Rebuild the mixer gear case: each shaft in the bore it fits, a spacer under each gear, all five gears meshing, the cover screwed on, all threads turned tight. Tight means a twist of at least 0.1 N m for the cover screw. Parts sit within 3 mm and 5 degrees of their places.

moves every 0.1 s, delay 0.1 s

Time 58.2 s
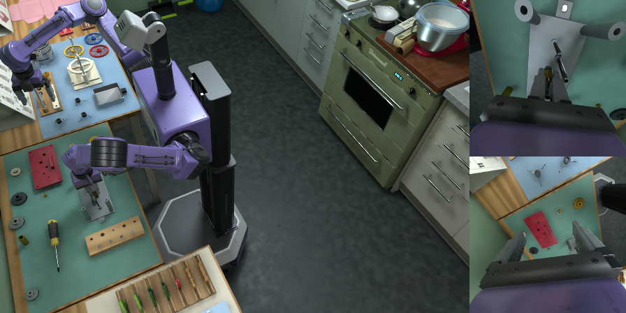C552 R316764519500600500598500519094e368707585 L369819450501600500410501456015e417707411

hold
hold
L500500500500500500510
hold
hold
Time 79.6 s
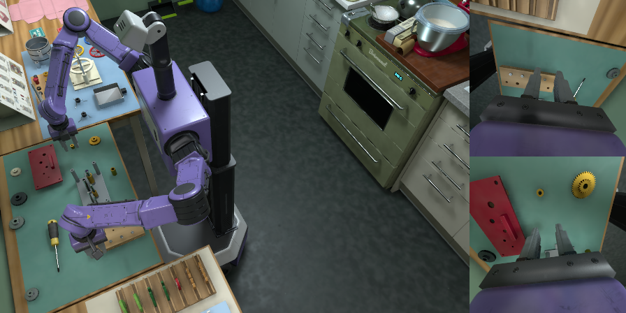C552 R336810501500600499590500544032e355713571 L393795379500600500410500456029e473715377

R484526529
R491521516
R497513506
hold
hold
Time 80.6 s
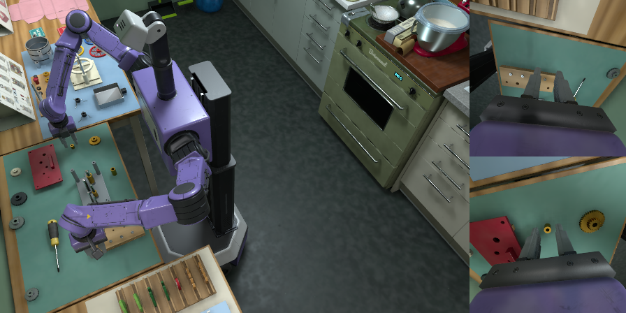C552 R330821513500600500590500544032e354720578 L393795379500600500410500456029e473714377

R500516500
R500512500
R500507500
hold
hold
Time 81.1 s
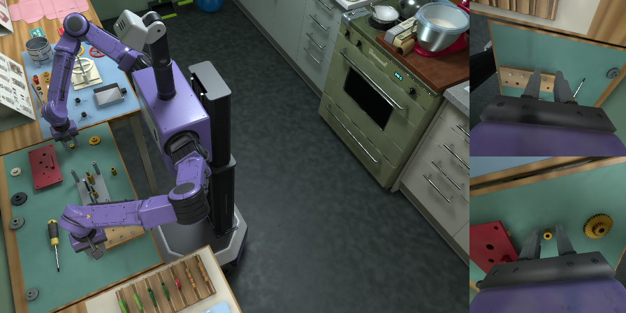C552 R329826512500600500590500544032e352721576 L393795379500600500410500456029e473714377

hold
R500500500500500500468
hold
hold
hold
R500499500
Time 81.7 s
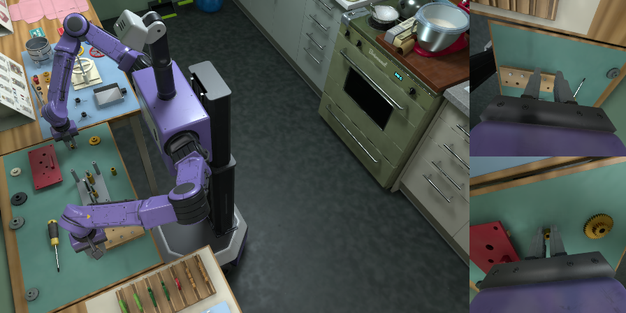C552 R329826512500600500590500544013e352722576 L393795379501600500410500456029e473714377

R500495500
R501489499
R503480495e506492504
R507473488e506489500
R514468476e505483489
R520468463e502480476
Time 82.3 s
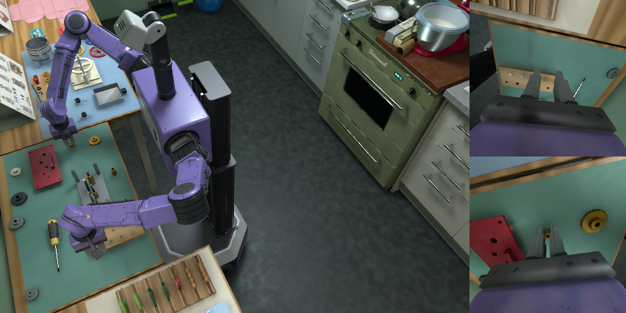C552 R330821511500600500590500544013e353719577 L393795379501600500410501456029e473715377

R525469453e501477465
R528470448e501478460
R530470447e503479459
R530471446e505481458
R531473446e507483456
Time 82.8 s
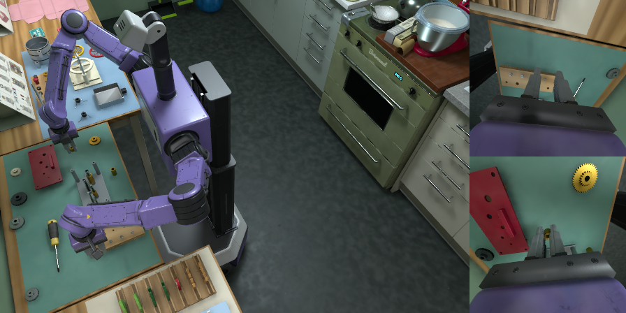C552 R340808493500600501590500544013e354710564 L393795379501600500410501456029e473714377

R531476445e508486454
R532482443e508490451
R532488442e508494449
R532493441e510498447
R533495441e512502446
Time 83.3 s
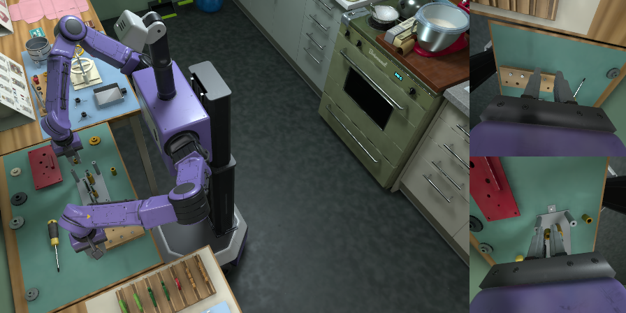C552 R353799470500600501590500544013e358704543 L393795379501600500410500456029e473714377

R532496441e514505447
R531497444e515507450
R525498454e513507460
R519499466e510506471
R510499481
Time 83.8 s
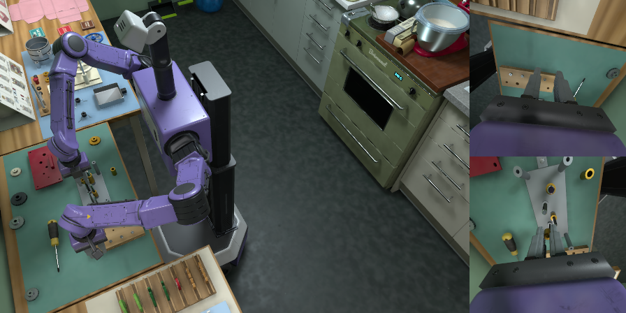C552 R366797446500600501590500544013e363706522 L393795379500600500410500456029e473715377

hold
hold
hold
hold
hold
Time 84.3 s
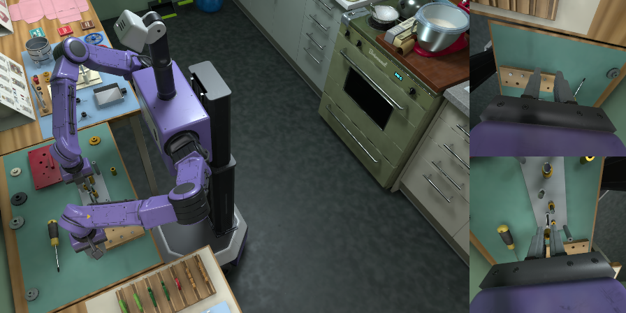C552 R368797441500600500590500544013e365707518 L393795379501600500410501456029e473714377

R500506500
R500512500
R500517500
R500516500
R500513500
R500510500
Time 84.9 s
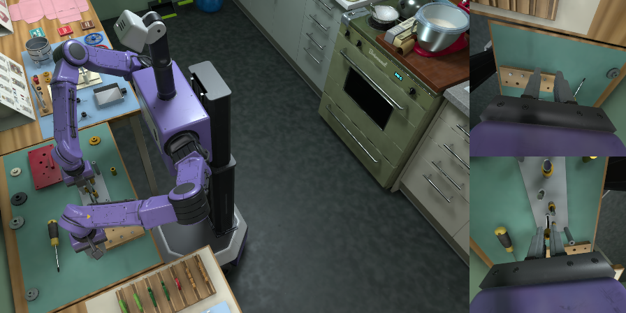C552 R368801441500600500590500544013e364709516 L393795379500600500410500456029e473714377

hold
hold
hold
hold
R500507500
R500515500
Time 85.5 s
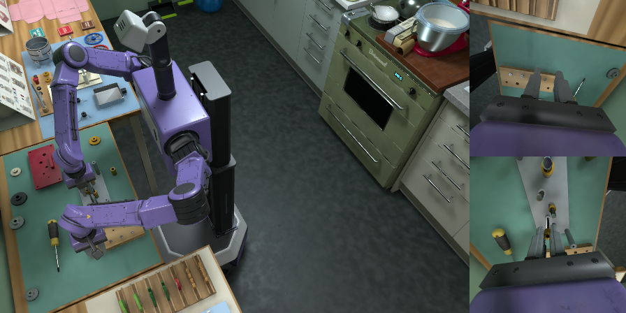C552 R368804441500600500590500544013e364710515 L393795379500600500410500456029e473714377

R500526500
R500533500
R501536501e495518489
R501534501
R500526501
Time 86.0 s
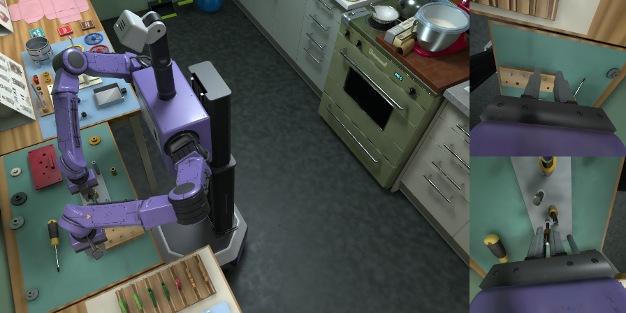C552 R368814441500600500590500544013e363714512 L393795379500600500410500456029e473714377

R500517501
R500508500
hold
hold
hold
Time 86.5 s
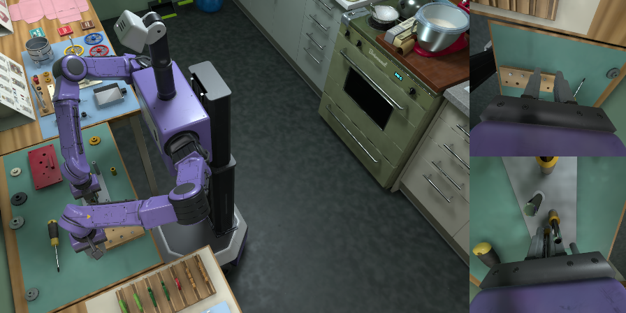C552 R369821441500600500590500544013e362718510 L393795379500600500410500456029e473715377

R500500500500500500510
hold
hold
hold
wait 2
R500492501
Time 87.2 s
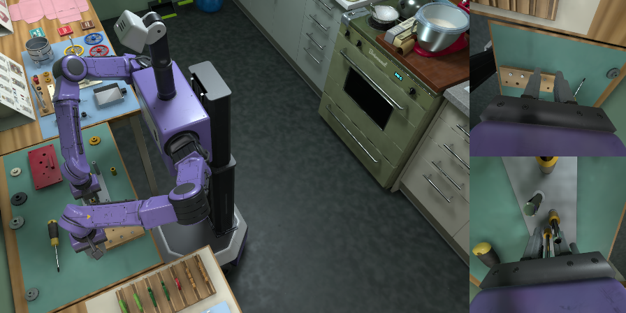C552 R369821441500600500590500544023e362718509 L393795379500600500410500456029e473715377

R500481501
R500464500
R500450501500500500513
R502444504e505474522
R503447511e504474526
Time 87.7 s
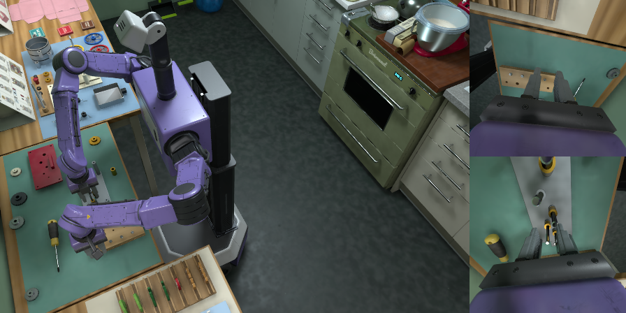C552 R368809441500600500590500544036e363713513 L393795379501600500410501456029e473715377

R509463526e502476531
R513481541
R517499554
R519510559
R519521560
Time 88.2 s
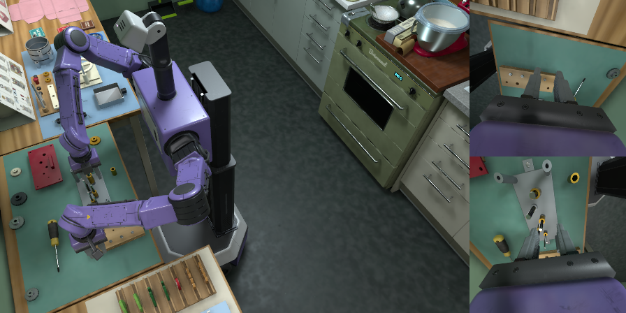C552 R373798455500600499590501544036e365702526 L393795379501600500410501456029e473715377

R518529557e498493527
R516535550
R513536540
R508530526
R505523514
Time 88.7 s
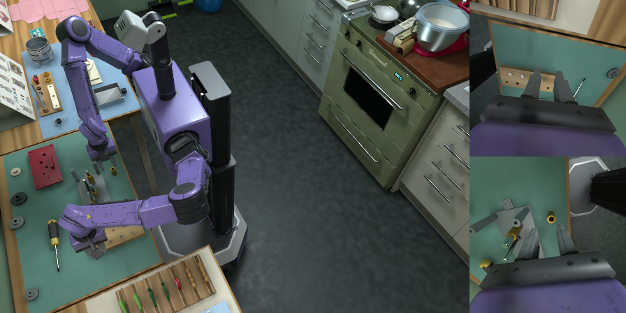C552 R380811476500600500590500544036e364699536 L393795379501600500410501456029e473715377

R502513505
hold
hold
hold
R500503500
R500507500
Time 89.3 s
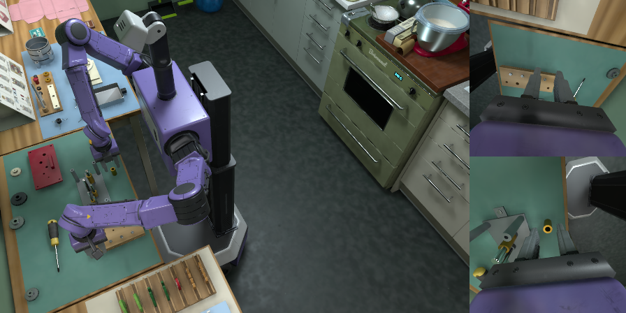C552 R380815478500600500590500544036e364700534 L393795379500600500410500456029e473715377

R500513500
R500516500
R500516500
R500512500
R500507500
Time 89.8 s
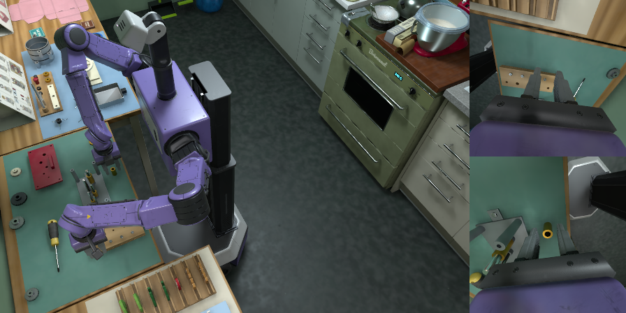C552 R380821478500600500590500544036e364701530 L393795379500600500410500456029e473715377

hold
hold
R500500500
hold
hold
R500500500500500500464
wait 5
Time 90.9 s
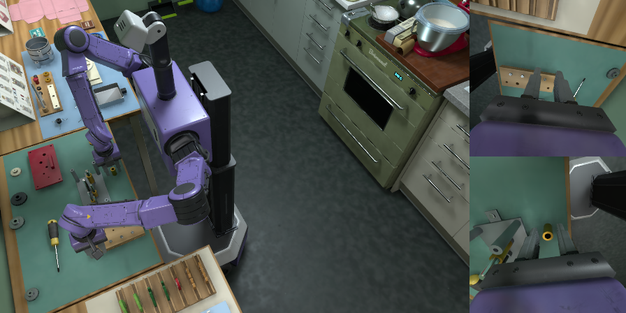C552 R380822478500600500590500544031e364702529 L393795379500600500410500456029e473715377

hold
hold
R500497500
R500492500
R500481500e499495516
R499469498e500491525
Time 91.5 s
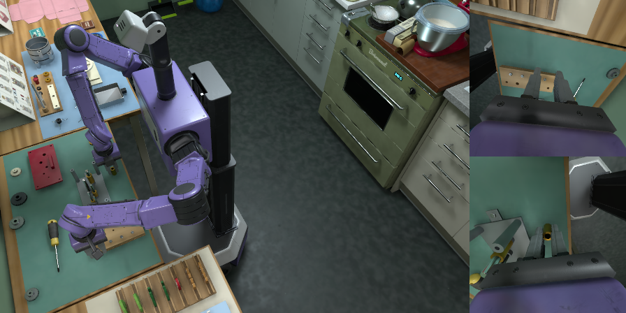C552 R380821478500600500590500544018e364702529 L393795379501600500410501456029e473715377

R495457494e501490530
R491448489e503489530
R484448479e502493521
R475454468e499499506
R467465458e496506489
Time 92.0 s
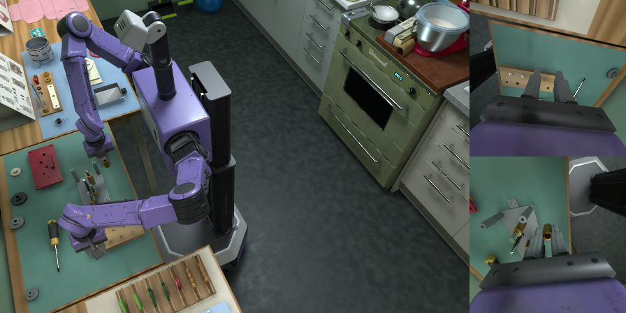C552 R377802474500600500590500544018e365698540 L393794379500600500410500456029e473714377

R462474452e493511478
R465482454e494513474
R472489463
R481495476
R490498488
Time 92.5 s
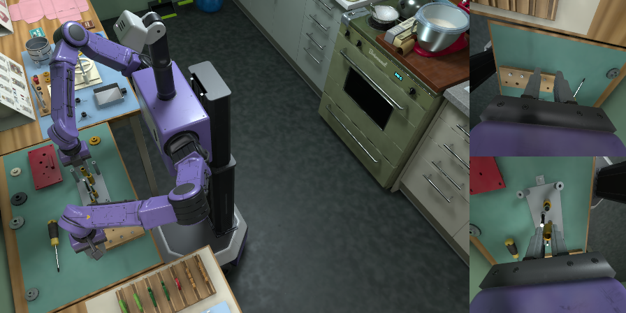C552 R363793456501600501590499544018e362702533 L393795379501600500410501456029e473715377

hold
hold
hold
R500506501
R499512502
R499516503
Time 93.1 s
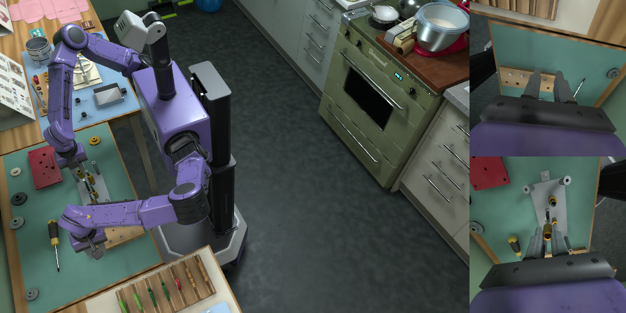C552 R361793454500600500590500544018e362703531 L393795379500600500410500456029e473715377

R499516502
R499513502
R500510501
hold
hold
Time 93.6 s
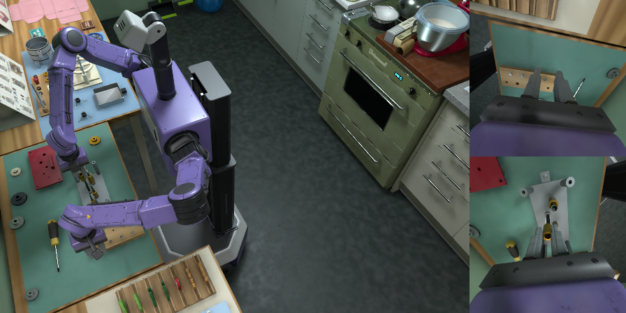C552 R361799455500600500590500544018e361705529 L393795379501600500410501456029e473715377

hold
R500500500
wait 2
R500507500
R500515500
R500526500
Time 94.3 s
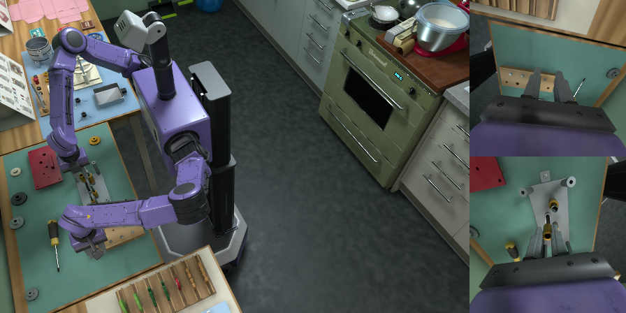C552 R361801455500600500590500544018e361705529 L393795379500600500410500456029e473715377

R500532500e492514489
R500535500
R500534500
R500527501
R501517500
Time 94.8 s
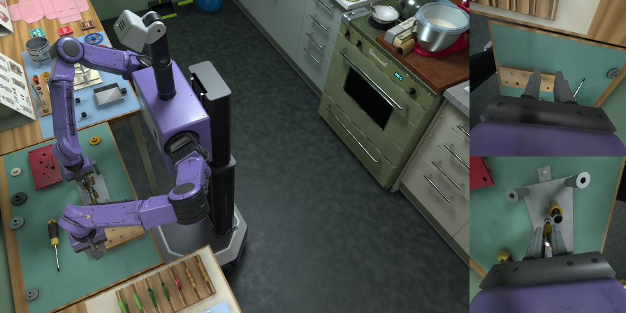C552 R361815455500600500590500544018e358711523 L393795379501600500410501456029e473714377

R500508501
hold
hold
R500500500
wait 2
R500500500500500500510
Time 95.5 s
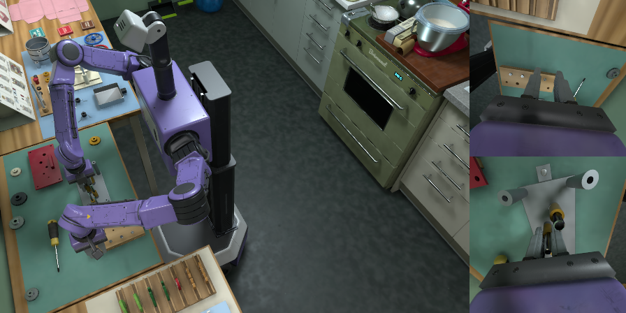C552 R361817455500600500590500544018e358712522 L393795379500600500410500456029e473714377

hold
hold
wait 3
R500491500
R500480500
R500461500
